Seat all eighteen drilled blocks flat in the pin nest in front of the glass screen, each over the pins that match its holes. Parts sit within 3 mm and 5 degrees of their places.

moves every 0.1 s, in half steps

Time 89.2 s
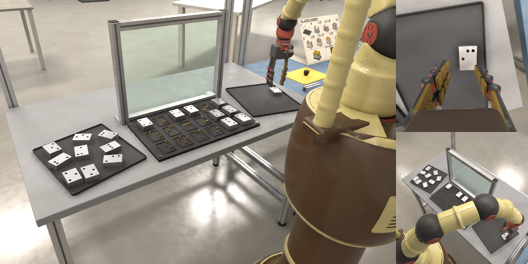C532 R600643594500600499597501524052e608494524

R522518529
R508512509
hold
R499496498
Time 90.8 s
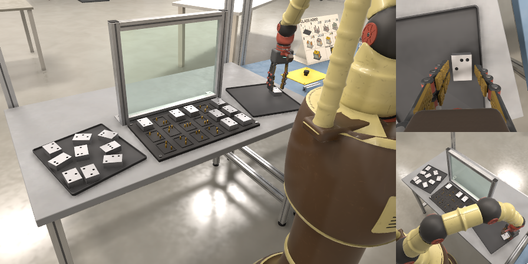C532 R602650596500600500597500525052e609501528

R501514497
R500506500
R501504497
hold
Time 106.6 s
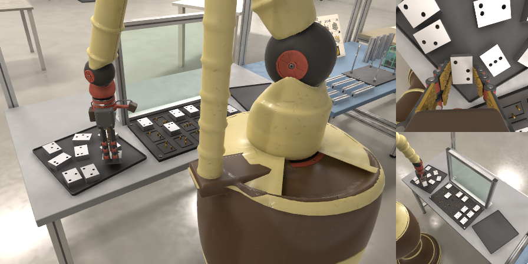C532 R435648448500600501483499598041e477486425

R502462499
R500474500
hold
hold
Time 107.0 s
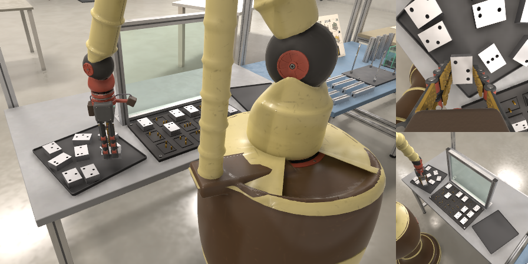C532 R435644449500600501483500598041e479483424

hold
hold
hold
R514482510500514500500
R525472525500530500500
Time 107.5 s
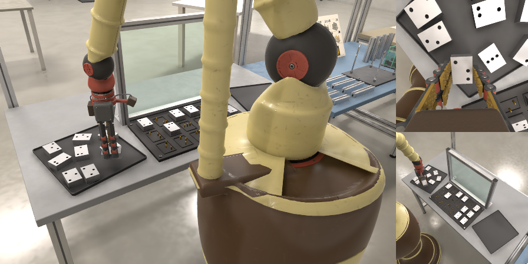C532 R435644449500600501486499599041e480482425

R540470550498548501500
R556482569497560499500
R567490586499570498500
R572496590501576497500
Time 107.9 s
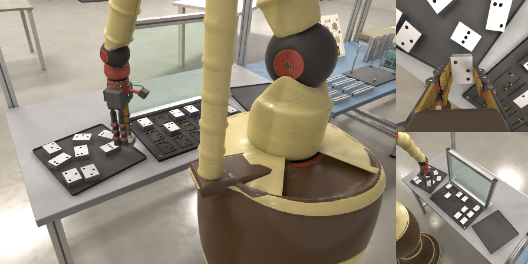C532 R443640460500600499519501598041e487480433

R574496590501578497500
R573496589502578499500
R568498583502570499500
R557502570502560499500
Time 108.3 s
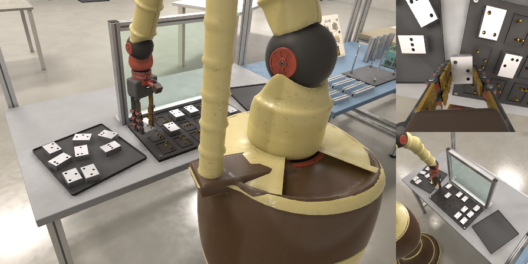C532 R459640481500600498571501570041e496480444

R539506549502538499500
R524510528502518499500
R512506512502506499500
hold
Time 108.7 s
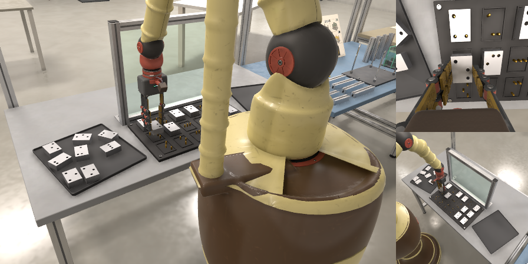C532 R465642488500600498583501556041e499483449

hold
hold
R501500497
R501504497500498500500
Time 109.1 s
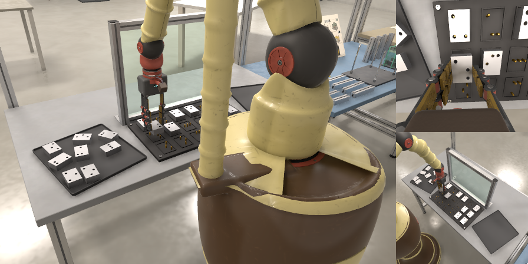C532 R465643488500600499583501556041e499483449

R501512497
R502518499
R503520498
R503518498
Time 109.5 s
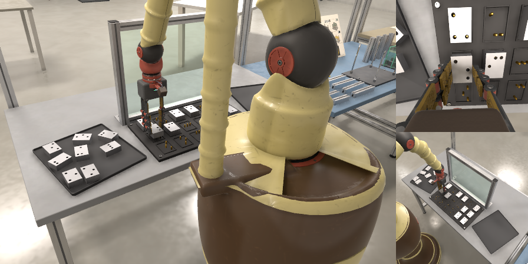C532 R465647488501600499583500556041e497486450

R503516498
R503514498
R503508498
hold
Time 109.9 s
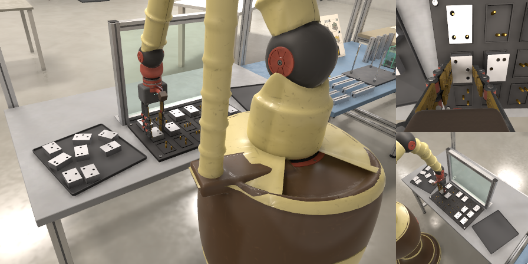C532 R465650488500600499583500556041e497488451

hold
R502500499500500500515
R502500499500500500511
hold
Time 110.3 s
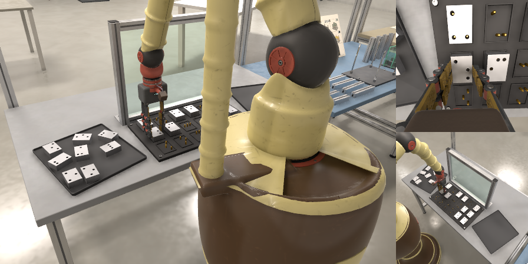C532 R465650488500600499583500556042e496488451

hold
hold
hold
R503484498
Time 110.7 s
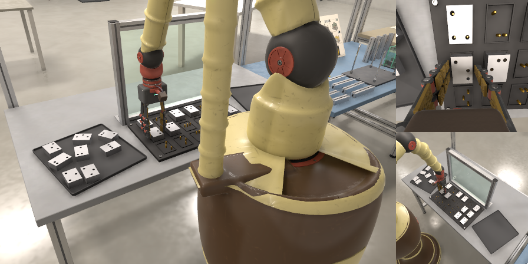C532 R465650488500600499583500556052e496488451

R503464498
R490454492500484500500
R474458481500458500500
R458472470500434500500
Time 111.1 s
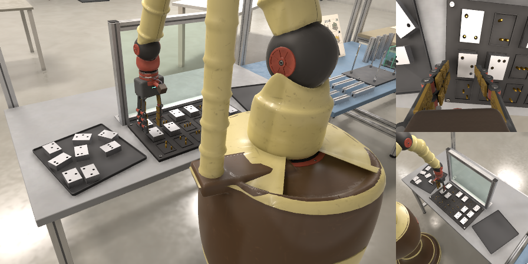C532 R461643486500600499571500571052e497483447

R445484464500420500500
R441490461500414500500
R441494461498414501500
R441496461499414503500
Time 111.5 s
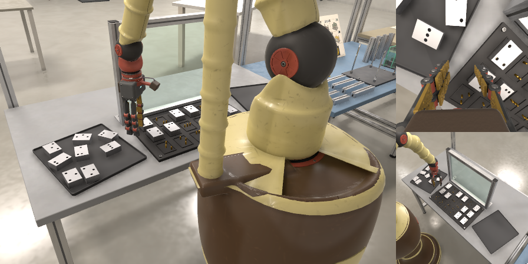C532 R449641478501600499518500598052e491483442

R441496461499414503500
R441496461501414502500
R441498461501414502500
R445502464498420501500
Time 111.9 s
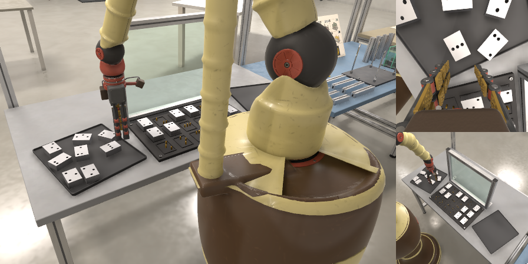C532 R438641471501600501465500594052e484484436

R451506467498428501500
R464510475499446503500
R478514483499468503500
R491514489498486501500
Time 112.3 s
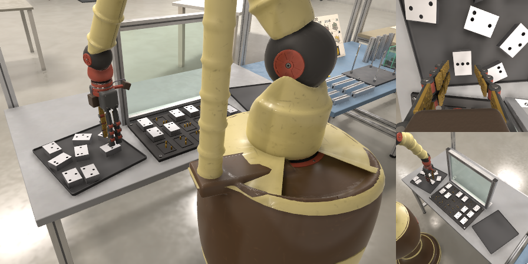C532 R429645466500600500431501572052e479488434

hold
R499498498501498502500
hold
hold
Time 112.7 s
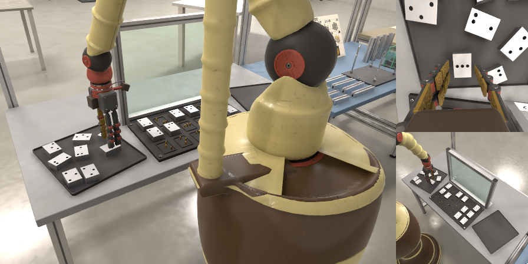C532 R429645466500600500430500571052e478489434

R502506499
R500516500
R502524499
R502524499500498500479
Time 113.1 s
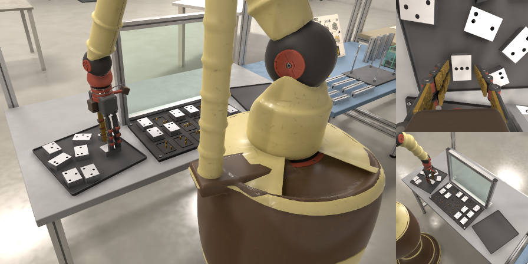C532 R428649466500600500430500571052e477491434

R503520498
R502514499
R502506499
R502502499
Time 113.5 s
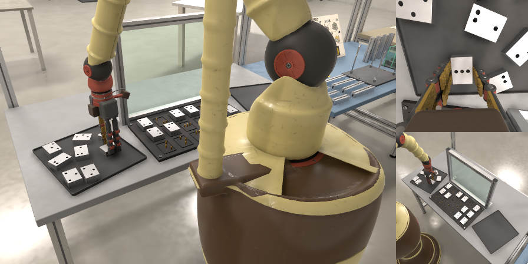C532 R428653466500600500429500571042e475494435

hold
hold
hold
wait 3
R503494498
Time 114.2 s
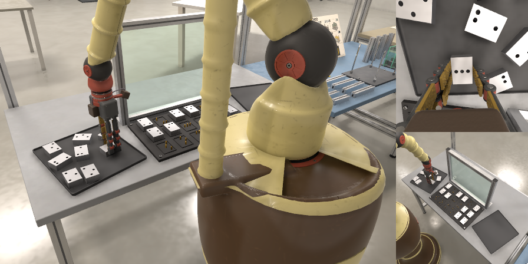C532 R428653466500600500429500571041e475494435

R503488498
R502476499
R503464501
R503458501
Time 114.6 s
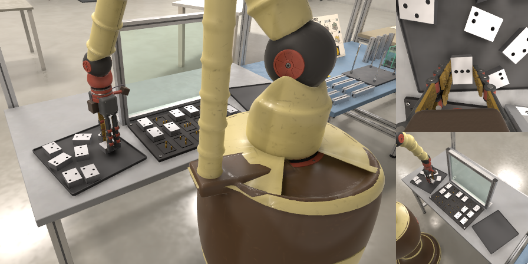C532 R428648466500600500429500571041e477492434

R503460498
R502472499
R502488499
hold
